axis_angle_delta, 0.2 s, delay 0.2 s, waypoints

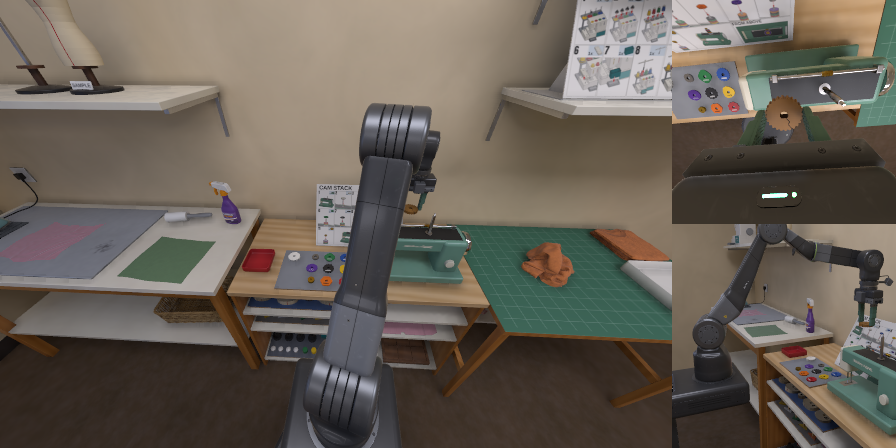R 612 -220 329, 0 0 -100, 1 -100 0, 53. Base. Camera -82 5 776, 79 5 -62, 7 -100 0

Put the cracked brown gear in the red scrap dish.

position: -0.1 9.9 -2.8; rotation: 0.98 -0.05 0.21 0.2; gripper: 4.3
base: 0.0 0.0 0.0
